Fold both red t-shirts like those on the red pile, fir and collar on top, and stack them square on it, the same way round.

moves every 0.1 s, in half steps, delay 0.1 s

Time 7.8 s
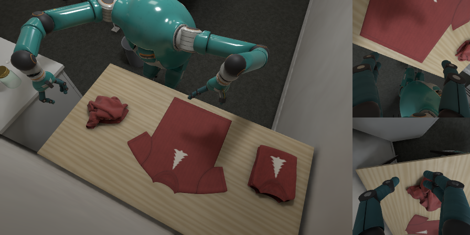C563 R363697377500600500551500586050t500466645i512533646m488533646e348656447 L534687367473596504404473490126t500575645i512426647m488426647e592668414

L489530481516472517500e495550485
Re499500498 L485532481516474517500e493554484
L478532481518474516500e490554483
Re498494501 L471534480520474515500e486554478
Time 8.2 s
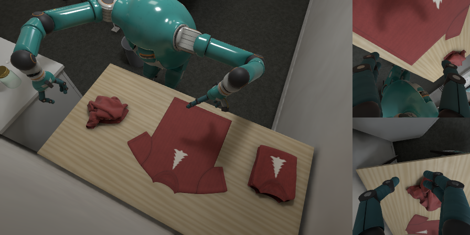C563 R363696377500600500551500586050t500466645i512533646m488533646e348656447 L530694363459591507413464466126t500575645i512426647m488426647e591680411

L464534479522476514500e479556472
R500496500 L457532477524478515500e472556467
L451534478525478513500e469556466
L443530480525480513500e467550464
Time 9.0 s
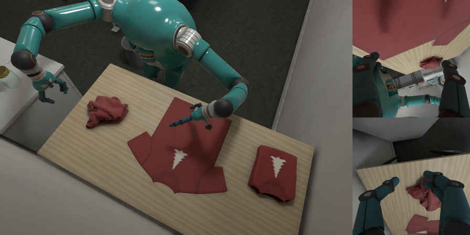C563 R363697377500600500551500586050t500466645i512533646m488533646e348656447 L507707355440576524436471429126t500575645i512426647m488426647e578702395

L411512492527492501500e440526450
L411508492523494498500e435520448
L417504485518496496500e433514449
L422498473510496493500e433500449
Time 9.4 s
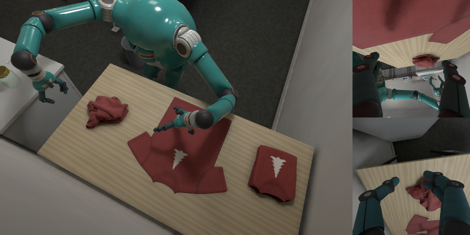C563 R363697377500600500551500586050t500466645i512533646m488533646e348656447 L488709353438570535440485422126t500575645i512426647m488426647e565708384

L426494467505494491500e436490450
L428492466500494489500e438484453
L429492473499496487500e437480458
L425494483501500487500e434474459
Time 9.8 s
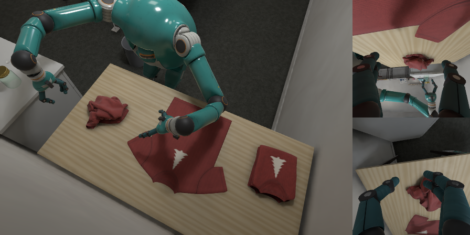C563 R363697377500600500551500586050t500466645i512533646m488533646e348656447 L472708346442574535442493419126t500575645i512426647m488426647e550706372

L420500496502504486500e433472462
L421504505502506484500e434470466
L424502507499506483500e436466469
L429498508498506481500e436460474
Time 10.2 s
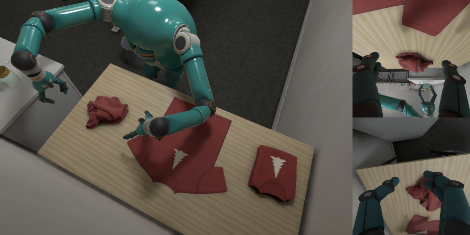C563 R363697377500600500551500586050t500466645i512533646m488533646e348656447 L455709345453580538438501421126t500575645i512426647m488426647e535700364

L436498509496504482500e440458479
L442496508492502482500e446456482
L448494506492502482500e447454484
L455494502490502483500e450452487
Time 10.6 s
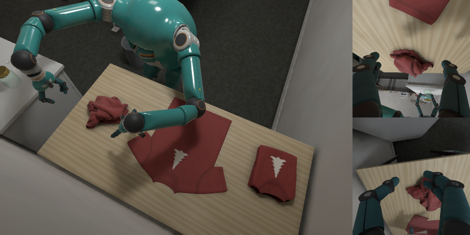C563 R363697377500600500551500586050t500466645i512533646m488533646e348656447 L441708346466587536437507423126t500575645i512426647m488426647e521691359

L461492500487500482500e455450492
L464488498486498482500e458448495
L470488496486496484500e459454496
L475488494486496484500e462456499
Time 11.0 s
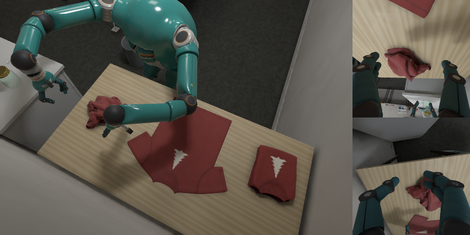C563 R363697377500600500551500586050t500466645i512533646m488533646e348656447 L433706346479594528438509422126t500575645i512426647m488426647e511680356

L479486492485496485500e468454501
L481484491485496487500e473452503
L484484489486494489500e476460504
L488484488486494489500e481462506
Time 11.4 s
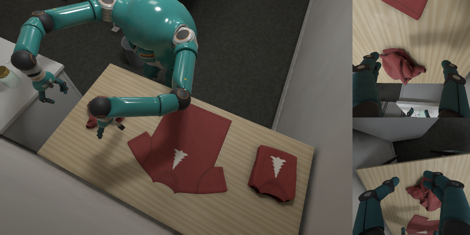C563 R363697377500600500551500586050t500466645i512533646m488533646e348656447 L429703343489598517442508419126t500575645i512426647m488426647e503670357

L491484489487496490500e478464505
L493484490488496492500e480470504
L495484489488494492500e487472506
L496486491490494493500e489474505
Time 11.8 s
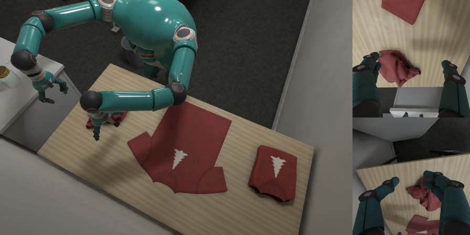C563 R363697377500600500551500586050t500466645i512533646m488533646e348656447 L427700340495600507445504416126t500575645i512426647m488426647e499662358

L497488493491496495500e492478506
L497490493494498496500
L499492494494498496500
L500494496
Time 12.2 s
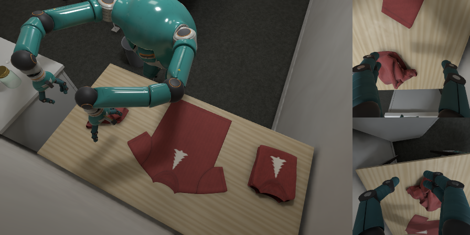C563 R363697377500600500551500586050t500466645i512533646m488533646e348656447 L427697338499600502448501415126t500575645i512426647m488426647e496658359

L499496498
hold
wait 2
B500501500
B500503500
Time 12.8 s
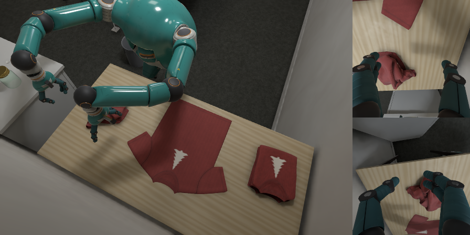C563 R363697377500600500551500586050t500466645i512533646m488533646e348656447 L427697338500600500448500414126t500575645i512426647m488426647e496657359

B500506501
B499509501
B499513501
B499516502
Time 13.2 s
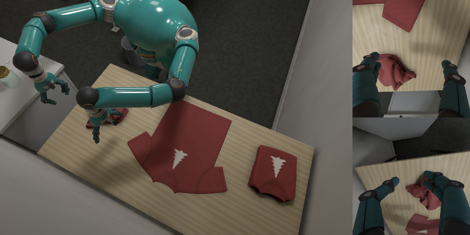C563 R365697375500600500551500586050t500466645i512533646m488533646e350656446 L430697337500600500449500414126t500575645i512426647m488426647e498657358

B499518502
B499521502
B499523503
B499526503
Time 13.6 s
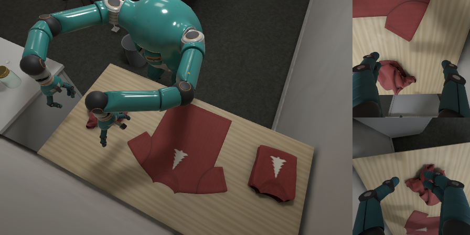C563 R374697371500600500551500586050t500466645i512533646m488533646e358656442 L438697332500600500449500414126t500575645i512426647m488426647e506657355

B499528503
B498530503
B498532504
B498534504
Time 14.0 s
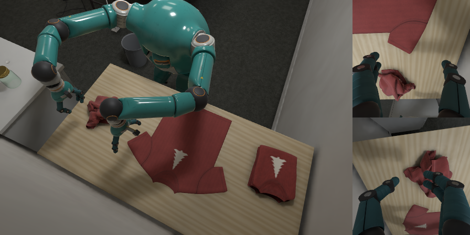C563 R386697364500600500550500587050t500466645i512533646m488533646e369656435 L451697326500600500450500413126t500575645i512426647m488426647e518657349

B498535504
B498536504
B499537504
B499538504
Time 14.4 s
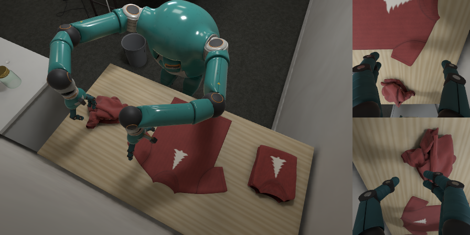C563 R402697355500600500549500587050t500466645i512533646m488533646e383656427 L467697319500600500451500413126t500575645i512426647m488426647e533657343

B498539504
B497539504
B498539504
B498539504
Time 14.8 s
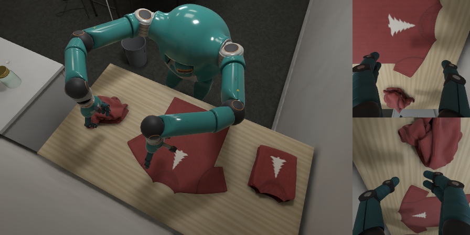C563 R421696346500600500547500588050t500466645i512533646m488533646e403656415 L487697310500600500452500412126t500575645i512426647m488426647e555657334

B498539504
B498538504
B498537504
B498535504
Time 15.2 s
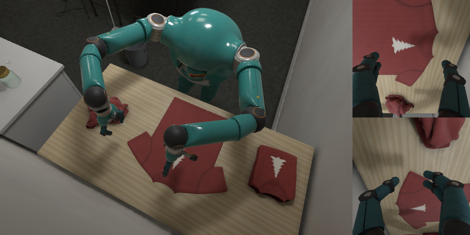C563 R438697337500600500546500589050t500466645i512533646m488533646e419656407 L504697302500600500453500412126t500575645i512426647m488426647e571657327

B498534504
B498533504
B499531503
B499528503
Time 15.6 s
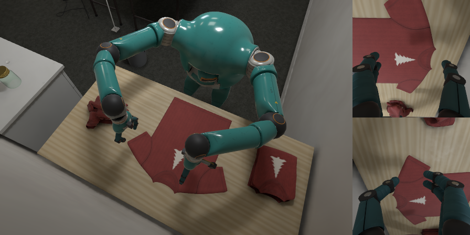C563 R451697331500600500545500589050t500466645i512533646m488533646e430656401 L517697296500600500454500411126t500575645i512426647m488426647e583657323

B499526503
B499524503
B499522502
B499519502
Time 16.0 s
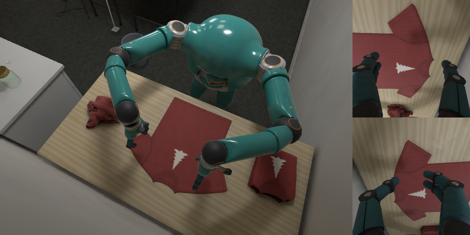C563 R462697325500600500545500589050t500466645i512533646m488533646e441656395 L529697291500600500455500411126t500575645i512426647m488426647e595657318

B499516502
B499513502
B499510501
B500507500
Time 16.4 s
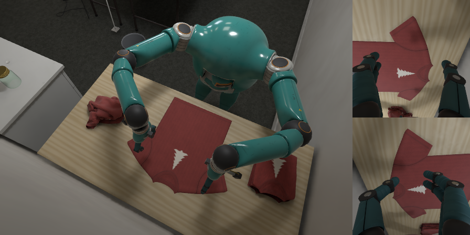C563 R469697322500600500544500590050t500466645i512533646m488533646e448656391 L536697289500600500456500410126t500575645i512426647m488426647e602657316

hold
hold
hold
hold
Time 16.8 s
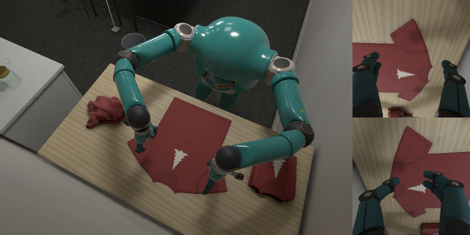C563 R470697321500600500544500590050t500466645i512533646m488533646e450656391 L537697288500600500455500410126t500575645i512426647m488426647e604657315

hold
R500502500 L500502500
R499504498 L499504498t500498500i500501500m500501500
R499508498 L497508499t500495502i500504502m500504502
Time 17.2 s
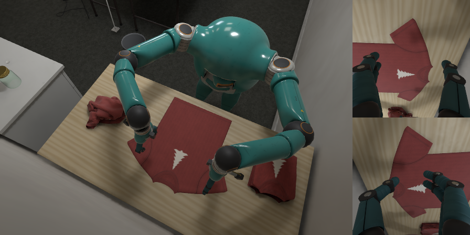C563 R470697321500600500544500590050t500466645i512533646m488533646e450656391 L537697288500600500455500410126t500575645i512426647m488426647e604657315

R498510496 L497510497t500497500i500503500m500503500
R497514497 L497514497t500495501i500504501m500504501
R497516497 L497516497t500487504i500510503m500510503
R496516495t500504500i500497500m500497500 L495516498t500497499i500503499m500503499
